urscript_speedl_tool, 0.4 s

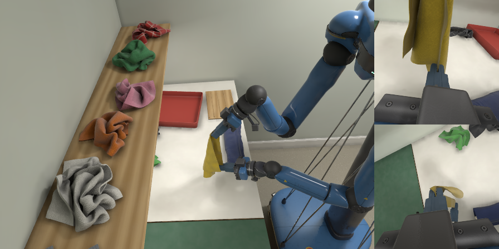R 52 771 769, -66 74 -8, 10 20 97, 2. L 78 989 774, -90 27 34, 35 0 94, 2. Base. Camera 1855, -5 68 73, 100 8 0

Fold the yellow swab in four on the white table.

speedl(in_tool([-0.018, 0.021, -0.009, 0.06, -0.03, 0.53]), a=5) # right
rq_move(255) # right
speedl(in_tool([0.016, -0.039, -0.036, -0.08, -0.17, 0.39]), a=5) # left
rq_move(255) # left
set_base([0.000, 0.000, 0.000])
